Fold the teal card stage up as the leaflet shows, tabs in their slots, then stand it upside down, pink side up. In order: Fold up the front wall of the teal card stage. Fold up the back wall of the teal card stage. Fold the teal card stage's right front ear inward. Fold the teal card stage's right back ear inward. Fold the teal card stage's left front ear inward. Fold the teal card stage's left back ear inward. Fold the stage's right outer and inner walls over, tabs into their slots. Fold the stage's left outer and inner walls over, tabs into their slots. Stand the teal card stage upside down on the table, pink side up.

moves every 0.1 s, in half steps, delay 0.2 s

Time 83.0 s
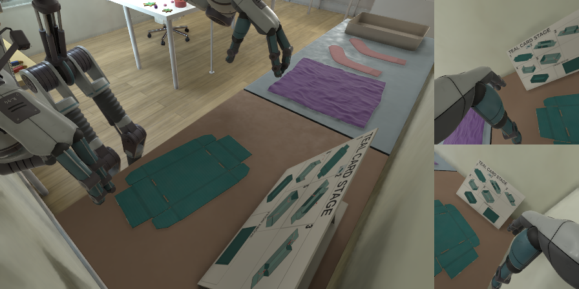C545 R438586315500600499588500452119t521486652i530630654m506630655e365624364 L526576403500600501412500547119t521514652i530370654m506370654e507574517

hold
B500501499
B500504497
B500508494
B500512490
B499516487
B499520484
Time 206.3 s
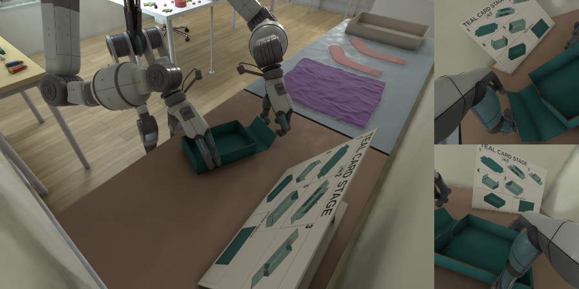C545 R494639383526596500539489409119t520477646i529632653m505629654e363624439 L550637406502600495457506590026t526474633i525410636m508446593e555600546

L523486510t500500501e515484509
L550492523t499500500e525476528
L559512529t498500500
L551542525t497500500
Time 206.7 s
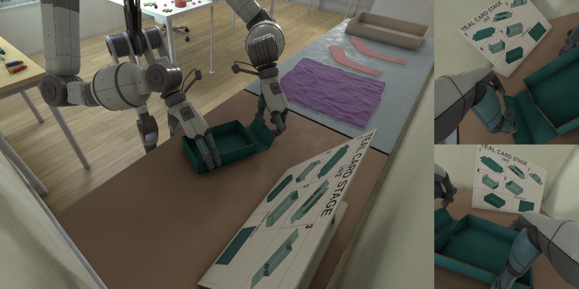C545 R494639382527596500539489409119t521477646i530632653m505629654e363624439 L548635405502600495457505590026t527474634i525410636m508446593e555600544

L534560515
L502564502
L477554488
L458534478
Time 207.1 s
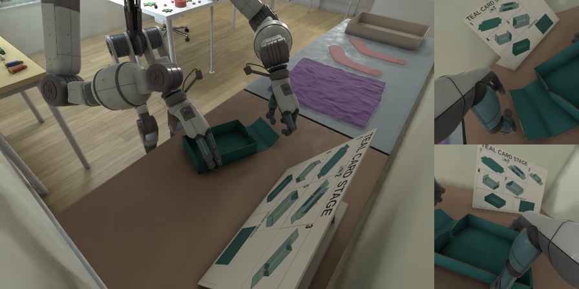C545 R494639383526596500539489409119t521477646i530632653m505629654e363624439 L558641410502600495457505590025t525474634i525410636m508446593e557598551

L454520476
L458508480
L469506487t501500500e490508483
L477506490
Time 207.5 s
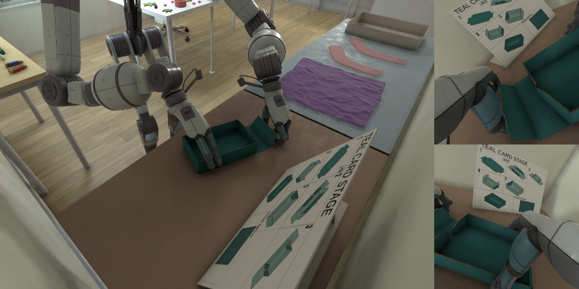C545 R494639383526596500539489409119t521477646i530632653m505629654e363624439 L552649407502600495457506590025t523474633i525410636m508446593e552603548

L483504492
L487502495t502501500
L492498497i500500499
L494490497
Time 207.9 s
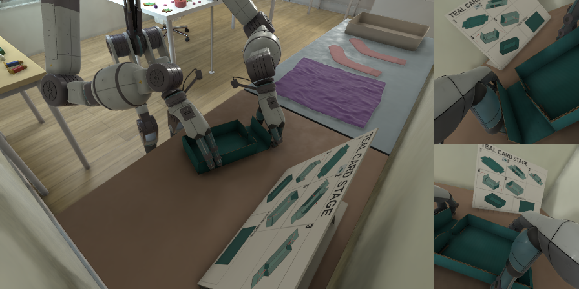C545 R494639383526596500539489409119t521477646i530632653m505629654e363624439 L547649405502600495456505590025t523473633i525410636m508446593e551604545

L494482497t502501501
L491476495
L491472495t502501501
L487468493
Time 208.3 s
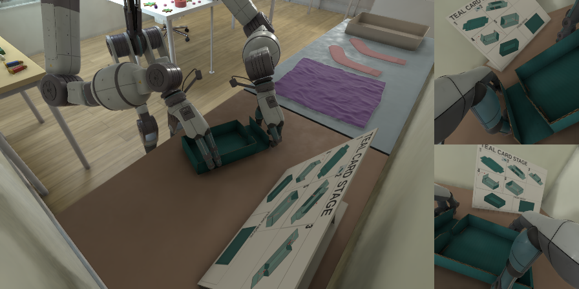C545 R494639383526596500539489409119t520477646i529632653m505629654e363624439 L546647404502600495456506590025t524474633i525410635m508446593e551604544

L483468492
L477470488
L475474486i500500501
L473480487
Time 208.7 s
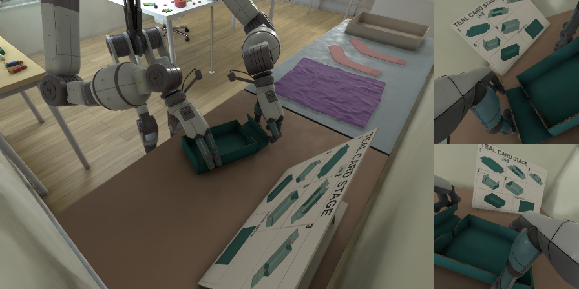C545 R494639383526596500539489409119t520477646i529632653m505629654e363624439 L544641403502600495457506590026t524474634i525410635m508446593e551603543

L473488487
L475498490489506495500e497504506
L479506494479516490500
L482514500473522489500t503501501
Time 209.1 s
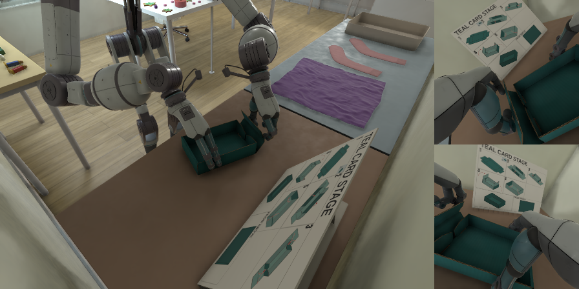C545 R494639383526596500539489409119t520477646i529632653m505629654e363624439 L539636401502600495457506590026t524474633i525410635m508446593e550604539

L482520502473528491500i500500499
L484514502473532493500t501501501
L486512505477534494500t499500500
L489510507480536498500t498499499
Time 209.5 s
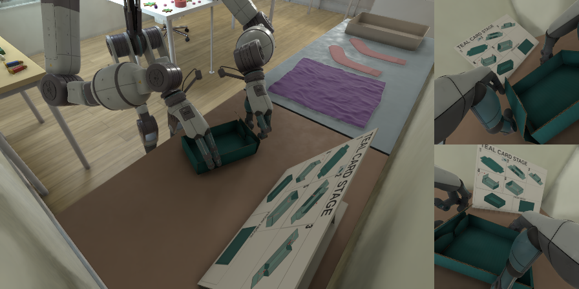C545 R494639383527596500539489409119t520477646i529632653m505629654e363624439 L536636399507597478470523593027t526475633i525409635m508446593e551604547

L490508505482538500500i500503500
Rt503502501m501500500 L486506503488540501500t499500500i501504500
L484504502494540501500
L486504499500542500500
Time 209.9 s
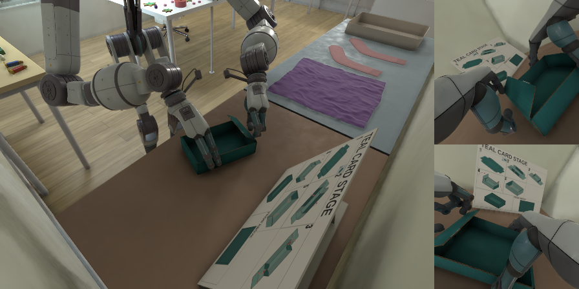C545 R494639383526596500540489409119t519477646i529632653m505629654e362624439 L533637400503593462494538592027t525474633i524408635m508446593e556599556

L486508499508540499500i500502500e563410462
L492510499520536498500e549420447
L488514499530530495500i500501501e534436436
L486518497535522491500e521450430
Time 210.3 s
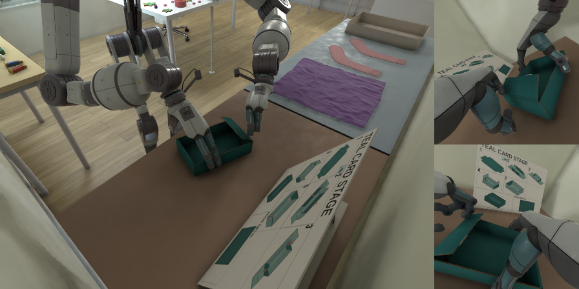C545 R494639383526597501540490409119t519476645i529632653m506629654e362624439 L531637400493592462519539590025t524474633i525411634m508446593e568583553

L486522497537516488500i500500503e507468431
L492522501527510489500
hold
Li499498504
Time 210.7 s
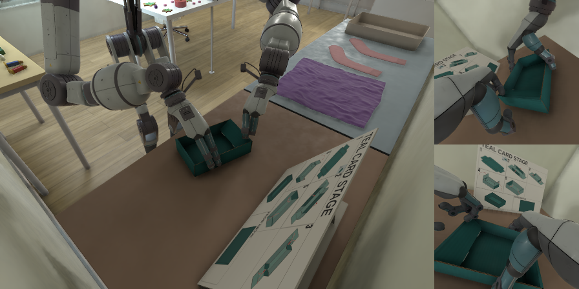C545 R494639383526596501540490409119t520476645i530632653m506629654e362624439 L529638400493598482534520592025t524474633i525411633m508446593e573573540

Li499498504
L500520504506500499500t500501500i499496504
L499518512514502497500t498505505i498494507
R504506500t504503501i499494502 L500516520521506492500t498508511i497488514
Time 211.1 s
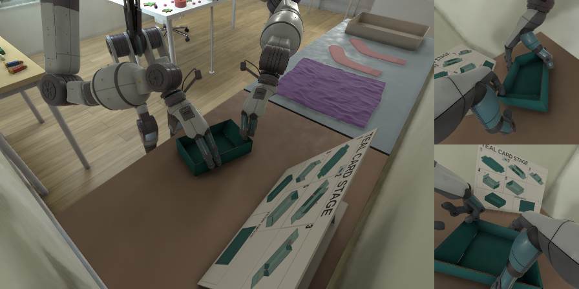C545 R494639383526597501540490409119t520476645i530632653m506629654e362623439 L529638400495599485536515592025t524474633i525411634m508446593e573572538

L502516520525508492500t496509514i496485518
L506522516525508492500t498509513i497484518
L509534511527508491500t502506508i499488513
L513544509529508489500t502503504i500489507
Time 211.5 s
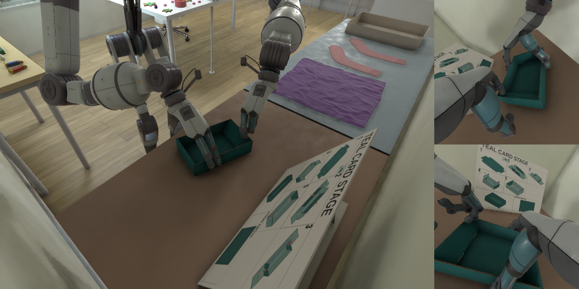C545 R494639383526596501540490409119t521476645i529632653m506629654e362623439 L529634402498600493539507592036t522482644i523407644m508446593e574569536

Rt500502501 L517552508533508489500t502501501i501488503
L518518498527508489500t501501501
Rt496504501i498493502 L518492502523508488500i499504500
L515494509521506488500t498501500
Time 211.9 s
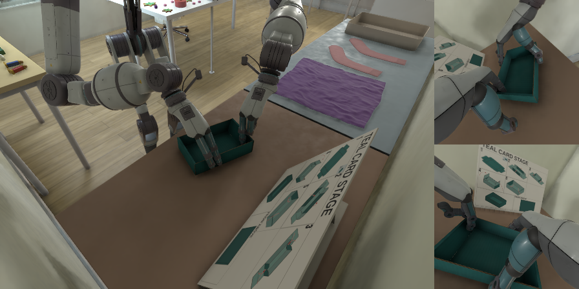C545 R494640383526596501540490409119t525476645i531632653m506629654e363624439 L531638405503600507545493589049t523488653i523391657m508446593e574567530

L519494508519504488500i498509499
Rt497504502m500499500 L521496506517504490500
L518498504i498509499
L517502506506500497500i498510499
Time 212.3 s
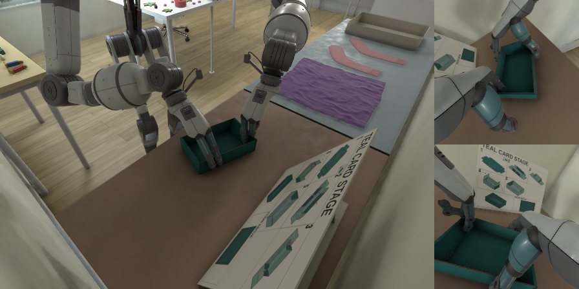C545 R494639383526596501540490409119t524476646i531631653m506629654e363624439 L534636406511598519548478585051t522489653i522389656m508446593e573563523

L515508507
L513512507i499510499
Rt496503501i499494502 L509518505i500509499
L509524505i500509500
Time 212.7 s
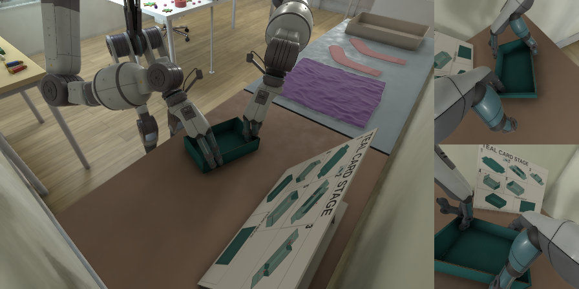C545 R495639383526596501540490409119t524477647i531631653m506630654e363624439 L536636407513596523549473583050t522490653i521392655m508446593e573562521

L509528505
L509528505
L506524503e500502498
L504526504502498498500e500502498
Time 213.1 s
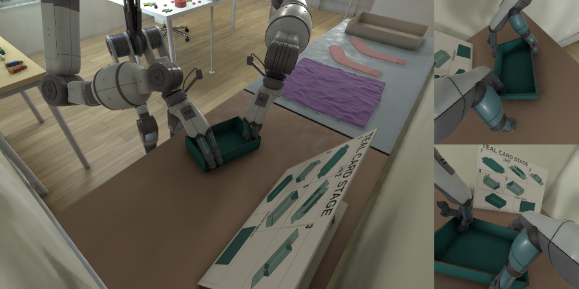C545 R495639383527596500540489409119t523477647i531631653m506630654e363624439 L536639407513597522549474583048t522489653i521395654m508446592e573563522

L500528504502498500500i500504500
L498530504502498502500m501499503
L496530504502500502500i500501501m501498504
L496530504502500502500i500500501m500499505
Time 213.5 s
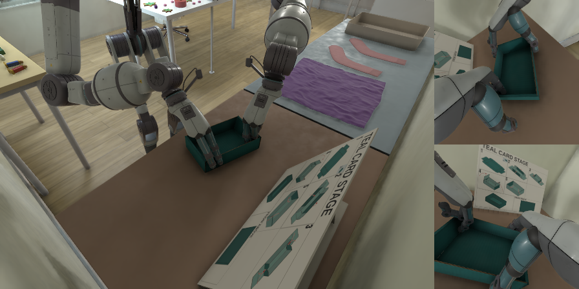C545 R494639383526596500540489409119t522477647i531631653m506630654e363624439 L535640406513597520549476584046t522489653i521399654m508447590e573564522

L498530504i500497500
Rt497503500m500498501 L498528504i500496500m499498506
L498528504506500501500i500496500m499498507
Lm499498508
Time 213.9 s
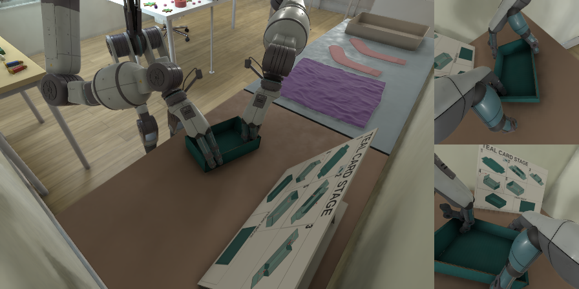C545 R494639383526596500540489409119t522477647i531631653m506630654e363624439 L534641405512598517549480585046t522489653i521399655m509447589e573565523

L503526506m499498508
L503524506504500502500m500497509
L501516506m500497509
L501506506504500502500m500497509
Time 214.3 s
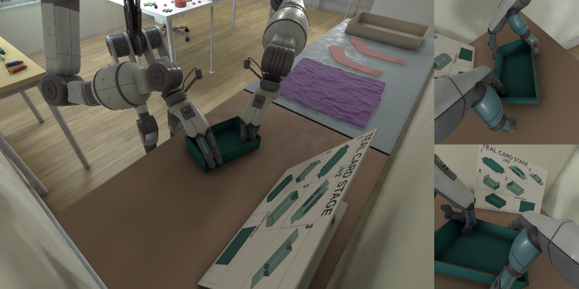C545 R494639383527596500540489409119t522477646i531631653m507630655e363624439 L533641405511598517549480585048t521489653i521395655m508447589e573565523

L500494504
L500486502
L500486500
Lm500501497
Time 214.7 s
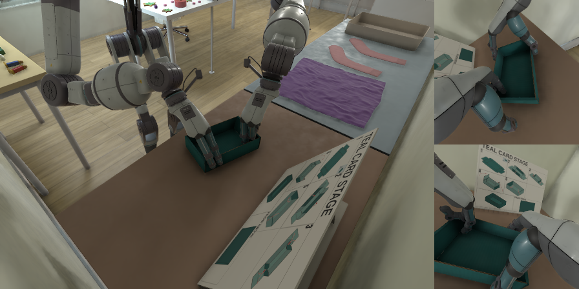C545 R494639383526596500540489409119t521477646i531631653m506630655e363624439 L533640406511598517549480585049t521489653i521395655m509445596e573565524

Lm500502495
Lm500501495
Rt500503501i498494502 Lm500501497
hold
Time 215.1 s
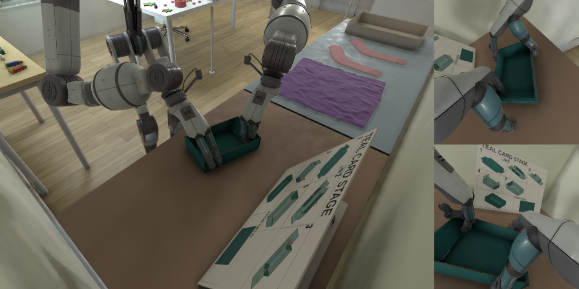C545 R494639383527596500540489409119t520477646i531631653m506629655e363624439 L533638406511598518549479585049t521489653i521394655m509445596e573564523

L500504500i500500499
hold
hold
Li500501500
hold
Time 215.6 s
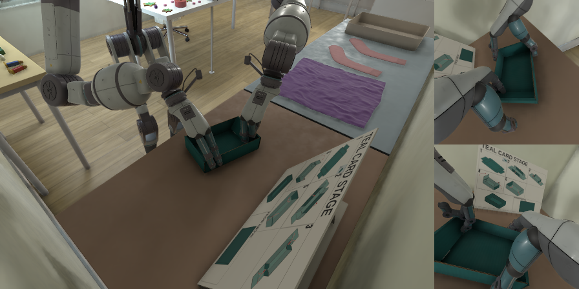C545 R494639383527596500540489409119t521477646i530632653m506629655e363624439 L533638406510598518549479585049t521489653i521394654m509446593e573564523

hold
L503500510504494498500
Rt501503501i498493502 L506498520506490497500i500501501
L509494527508488495500
L511494529510488495500
L514496521i501503500
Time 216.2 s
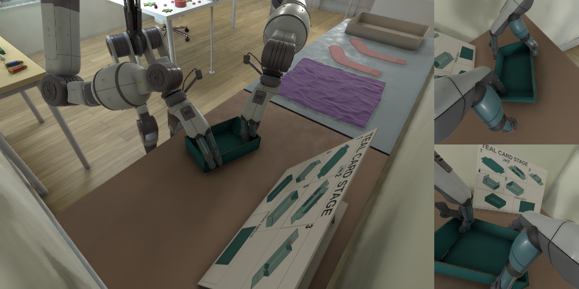C545 R494639383527596500540489409119t521477646i530632653m506629655e363624439 L534638408511597520546477586049t521489653i521393654m509446593e574563524

L515502515
L513508509i500509500
L509512505502498500500i499511500
L508520503i499512500e500500500
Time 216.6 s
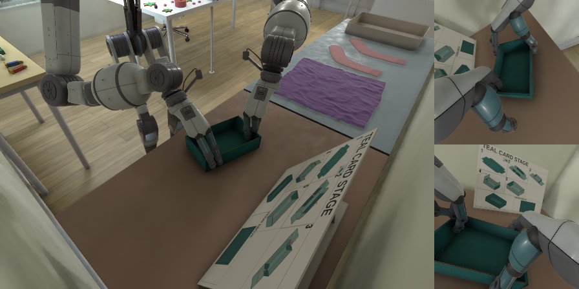C545 R495639383527596500540489409119t523476646i531631653m507629655e363624439 L536636412512596524541473587052t521489653i522388654m509446593e575562527

Rt496504501i498495502 L508526503i499512500e500502500
L509530505i499512501
L506528503
L507530505i499510501
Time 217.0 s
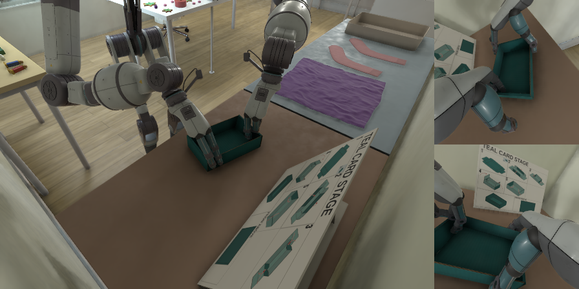C545 R495639383527596500540489409119t524476646i531631653m507629655e363624439 L536638412511596524541474587050t521490653i522392654m509446593e575562527

L502530504504500500500
L502528504504500500500i499504500m500499503
Li499502500
hold
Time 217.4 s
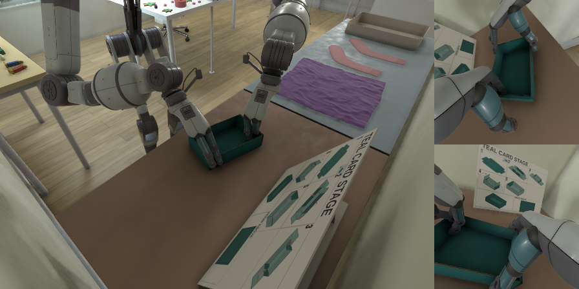C545 R494639383527596500540489409119t523476646i531632653m507629655e363624439 L536640412511597522541475588046t522490653i521399655m509447590e575563527

Li500499499m499498505
L507526505i500498499
L505530506506498501500i500497499m499498506
L500536504i500497500
L498538502506498501500m500497507
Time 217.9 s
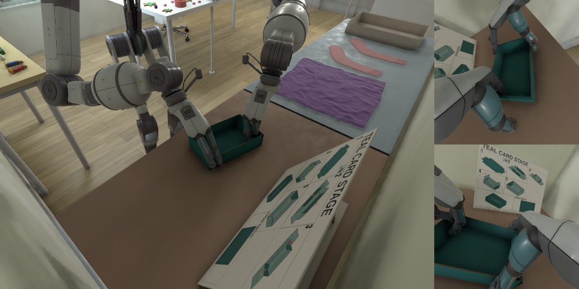C545 R494639384527596500540489409119t523476646i531632653m507630655e363624439 L536640412512597521541476588046t522489653i521399654m508447590e575563528

L498538502506500501500i500498500
L500538504506500501500m500497507
Rt496504501i498493502m501498500 L500538504i500499500m500497508
L498538504506500503500m500497509
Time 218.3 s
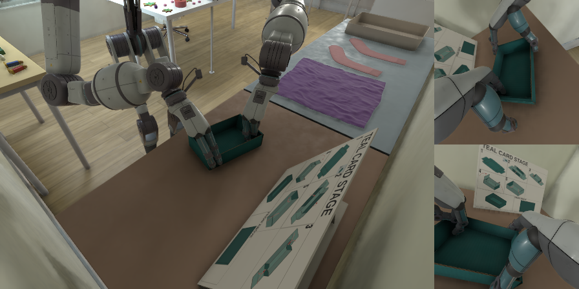C545 R494639384527596500540489409119t522476646i530632653m507630655e363624439 L535640411511597519541478588048t522489653i521396654m508446590e575564528

L498538504506500503500
L501536506m499497509
Rt497506502i499494502 L503534506506498503500m499498510
hold
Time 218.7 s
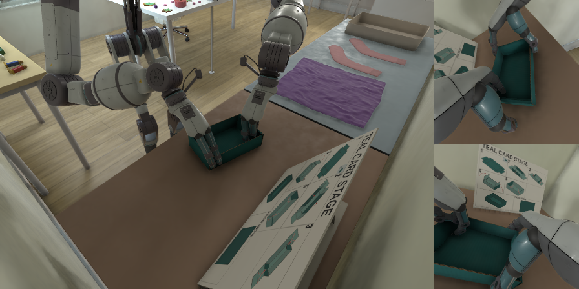C545 R494639384527596500540489409119t522477646i530631653m508629655e363624439 L534641410511598518541479589049t521489653i521395654m509446590e574565528

Rt497507502i499492502m499497500 L503532506m499498511
Rt498507502i498490503 L501522506506500501500
Rt498508502m499495500 L498508504504500504500
L498498504
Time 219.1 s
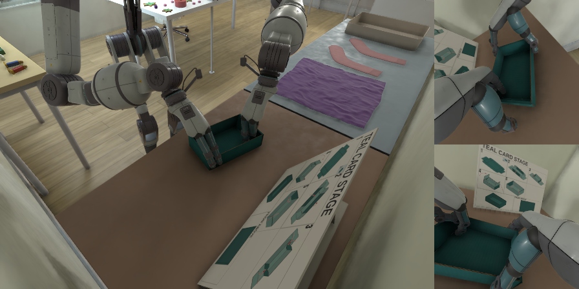C545 R494639384526596501540490409119t521478646i531631653m508630654e363624439 L534641410510598517541480589048t521489653i521395654m508446591e574565528

Rt499509503i499489504m500495501 L500488502
Rt499510503i499488504m500494501 L502490500m500498505
Rt499511503i499486504 Lm501501501
Lm501503496
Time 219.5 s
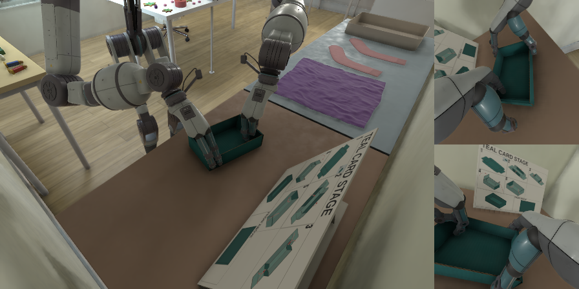C545 R494639383526596501540490409119t521478647i530632653m507630654e363624439 L533639411509598518541480589049t521489653i521394654m508444600e575565529

Lm500502492
hold
L502502504508498497500m500500496
L505502508514494495500i500501501
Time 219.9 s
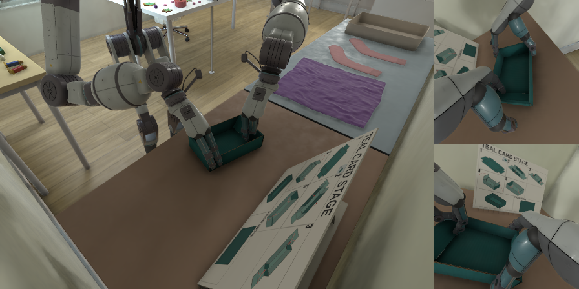C545 R494639383526596501540490409119t521479648i530632653m507631654e363624439 L533638411509598519541479589049t521489653i521394654m509446597e575564529

L507506509
Ri499485504m500492501 L509514509504498498500
L509518507i501502500e502498502
L506516503
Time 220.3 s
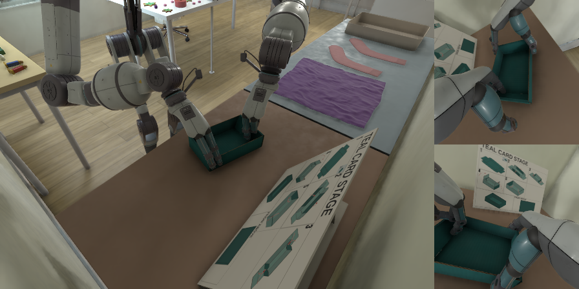C545 R494639383526596501540490409119t521479648i530632653m507631654e363624439 L534638412510596525538473588049t521489653i521393655m508446593e575563527

L504516502
hold
Lm500499501
Lm500499502
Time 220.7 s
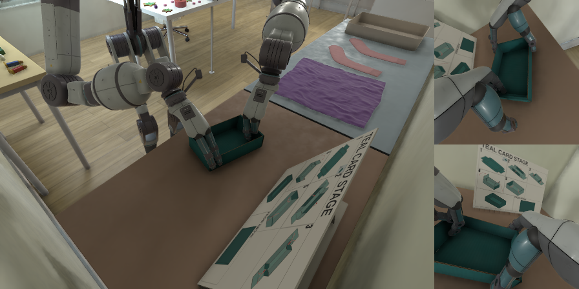C545 R494639383526596501540490409119t522480648i531631653m507631654e363624439 L535639413511596524538474589048t521489653i522395655m509446592e575563528

R500508498t498507501i499490503m499494501
R500504498t500502500i500497501m500498500
R500502498t500499500i500500499m500501500 Li499500499
Lm500499503
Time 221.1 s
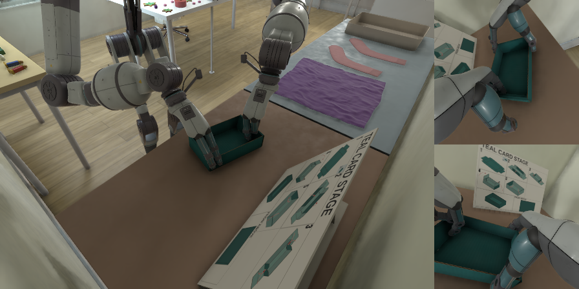C545 R494639383526596501540490409119t522479647i531632653m507631654e363624439 L535639413511597523538474589049t521489653i522395655m509446592e575563528

R500498498t500500499i500501499m500501499
R500482500t500500499m500501499
R500466504500498502500t502497498i500504499m500503498 Lm500499503
R494462523501494508500t499493496i499509495m499508494
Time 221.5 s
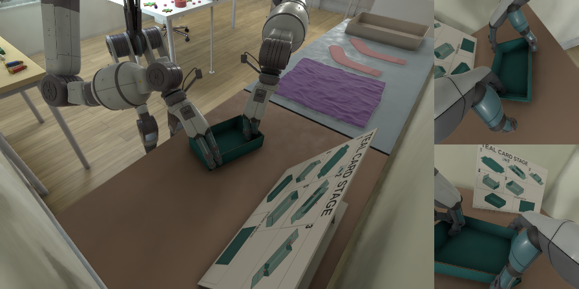C545 R494639383526597501540490409119t522477646i531633652m507633654e363624439 L535639413511597523538474589049t521489653i521394654m509446592e575563528

R486472546501488514500t498490495i499512492m499511492 Lm500499503
R478488562502482520500t498491496i499512492m499509493 Li500500501
R476502567502480524500t500495497i500507495m499509493e490486483 Li500498501
R477522554504484524500t500499499m499508494 Lm499500502
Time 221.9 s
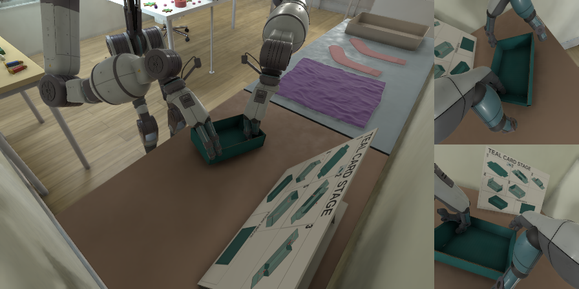C545 R492632389520598502545493411119t521468642i530643645m506643646e364623436 L535640413511596524538474589048t522489653i521396654m509445593e575563528

R480536538504490524500t500501500m500503498
R486546519t500502500i500500499m500499501
R492542505
R496530498502500502500m499498502
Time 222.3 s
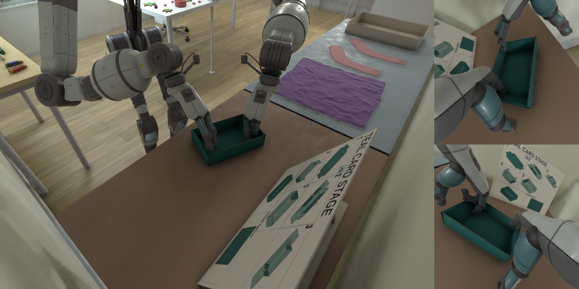C545 R486636400504600505554502416119t521467641i530648642m507651641e362621434 L535640413511596524538473589049t522489653i521394655m508446593e575563528

Lm500500501
Rt499496498m497498501
Rm497497501
Rm496498501 Li500501499m501500501
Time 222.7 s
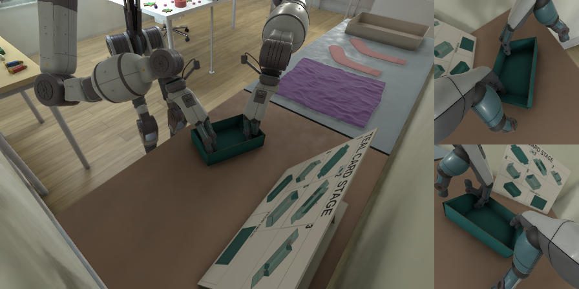C545 R486641400502600505555503417119t522472642i530648641m508650642e361621436 L535640413511596524538473588049t521489653i521394655m508446593e575563528

Rt500497499m496498501 L502506502
L510496503502510500500
L518486504502520500500
R497502494 L525482508502516500500
Rm498499500 L527486511i501501501
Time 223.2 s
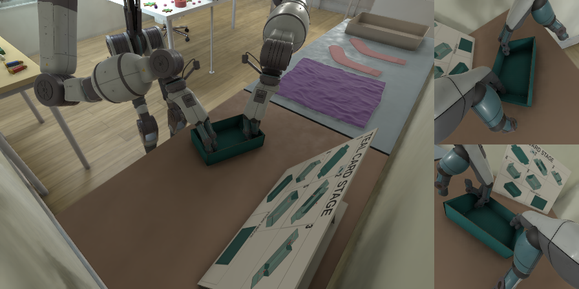C545 R486641400502600505555503417119t521468641i530648641m506648643e361621435 L536639413513596524542473586049t521489653i521394654m509446594e575563527

R496500496 L528494515m500500499
R496500496 L527498513500500500500i500506501
R493502495 L521506510i499509500
R493502493m494500500 L515512507i498512500m499500499
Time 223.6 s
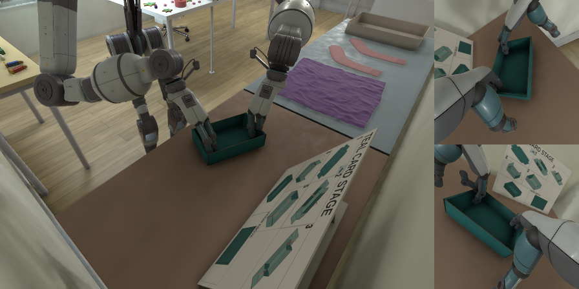C545 R486641400502600506556503417119t521468641i530648641m508647643e360621435 L541636415514596524547473584053t521489653i523387654m509446594e576560529

Rm493500500 L511520505i498514500
Rm492500500 L509522505i498516500
L509520505i498516500
Rm491500500 Li498517500
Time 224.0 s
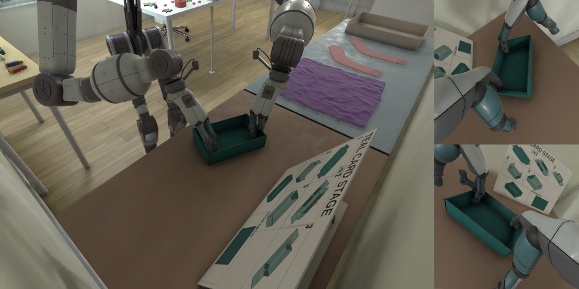C545 R485641400502600506557503418119t521468641i530648641m509648643e360621435 L542638416513597523548474584053t521490653i523387654m508446593e577561531

Rm490500500 Li498518500
Li497518500m500499501
Rm489499500 Li497519500
L511524509i497520500
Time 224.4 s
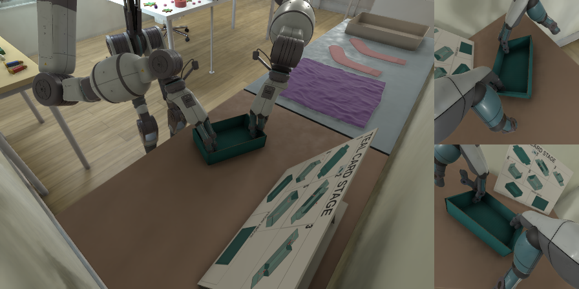C545 R485641400502600506558504418119t521468641i530648641m508649643e360621435 L542638415513597521548476584051t521490653i523390654m508446592e576561532

L511530507
Rm489499499 L509534507i498521499m500498502
L507536507508498497500i498521499
Rm489498500 L505540508508498497500
R497500490 L503542506508498499500i499520499
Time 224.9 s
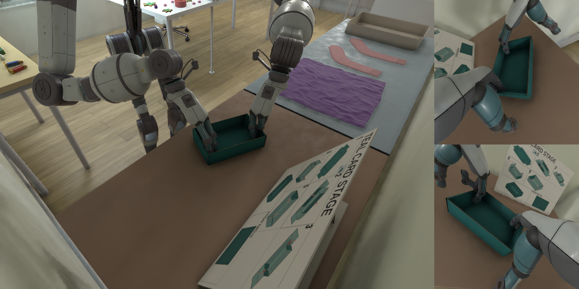C545 R485641400502600506558504419119t521467641i530648641m507649642e360621435 L541638415512597519548477584050t521490653i522392655m509447591e576562532

L501542506508498499500m499497504
R499500490 L499542506
L499542508512498497500m498495507
R501500490 L499542508
